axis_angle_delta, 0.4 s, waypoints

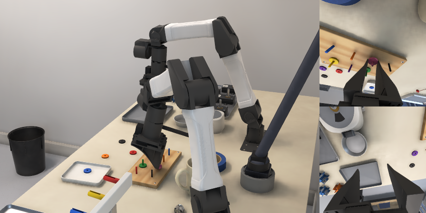R 398 -296 122, 4 2 -100, 2 100 2, 75. L 303 45 35, 22 4 -97, -18 98 0, 24. Camera -148 1164 712, 34 -86 -37, -93 -37 -1

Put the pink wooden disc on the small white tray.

left position: 1.0 0.6 3.7; rotation: 0.19 -0.09 -0.98 0.4; gripper: 2.0
